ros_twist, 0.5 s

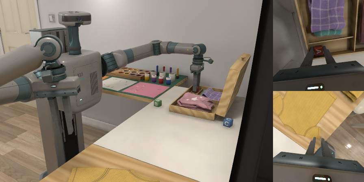R 434 -444 182, 8 0 -100, -86 -50 -7, 24. L 533 584 30, 1 0 -100, 0 -100 0, 41. Base. Camera 980 -897 549, -49 80 -33, 85 52 -1

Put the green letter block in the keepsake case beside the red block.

right_twist: {linear: {x: 0.000, y: 0.000, z: 0.000}, angular: {x: 0.00, y: 0.00, z: 0.00}}
right_gripper: {position: 0.024}
left_twist: {linear: {x: -0.001, y: -0.002, z: 0.066}, angular: {x: 0.00, y: 0.00, z: 0.00}}
left_gripper: {position: 0.041}
cmd_vel: {linear: {x: 0.000, y: 0.000}, angular: {z: 0.000}}
